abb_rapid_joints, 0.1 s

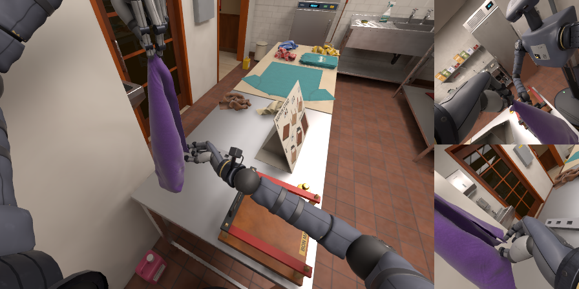R joints 44 13 -71 95 16 -15 116, 479 218 269, -19 97 -12, 98 19 0, 8, tips 15 30 125, 15 63 126, 6 44 74, -10 40 66, -22 39 60. L joints 115 49 -83 69 156 -107 -66, 457 230 583, -13 -29 -95, 39 87 -32, 0, tips 13 -41 125, 24 -48 125, 6 -51 126, -10 -43 56, -22 -42 51. Torso joints 800. Base. Head 14 45. Camera 129 20 694, 69 17 -71, 24 -97 0
T_ROB_R: MoveAbsJ [44.0,13.3,-71.3,95.2,15.9,-14.7,115.6], vmax, fine, tool0;
T_ROB_R: g_MoveTo 8.4;
T_ROB_R: Set_thumb [15.3,30.0,124.7];
T_ROB_R: Set_index [15.4,63.1,125.6];
T_ROB_R: Set_middle [6.4,43.5,74.3];
T_ROB_R: Set_ring [-9.8,40.3,65.8];
T_ROB_R: Set_little [-21.5,39.1,59.6];
T_ROB_L: MoveAbsJ [115.0,48.5,-83.4,69.0,156.4,-106.5,-65.6], vmax, fine, tool0;
T_ROB_L: g_MoveTo 0.0;
T_ROB_L: Set_thumb [12.5,-40.9,124.9];
T_ROB_L: Set_index [24.1,-48.1,125.0];
T_ROB_L: Set_middle [6.1,-51.4,126.0];
T_ROB_L: Set_ring [-10.0,-43.5,55.7];
T_ROB_L: Set_little [-21.8,-41.7,50.6];
Set_torso [800.2];
Set_base [0.0,0.0,0.0];
Set_head [14.0,44.9];

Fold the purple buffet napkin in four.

T_ROB_R: MoveAbsJ [42.9,12.7,-70.0,94.9,15.9,-13.2,115.9], vmax, fine, tool0;
T_ROB_R: Set_thumb [15.2,29.8,124.7];
T_ROB_R: Set_index [15.4,63.5,125.6];
T_ROB_R: Set_middle [6.3,43.5,74.4];
T_ROB_R: Set_ring [-9.9,40.4,65.4];
T_ROB_R: Set_little [-21.1,39.2,59.3];
T_ROB_L: Set_thumb [16.3,-53.9,120.5];
T_ROB_L: Set_index [22.4,-43.5,123.2];
T_ROB_L: Set_middle [5.6,-44.7,122.7];
T_ROB_L: Set_ring [-10.2,-43.7,55.5];
T_ROB_L: Set_little [-21.4,-41.7,50.6];
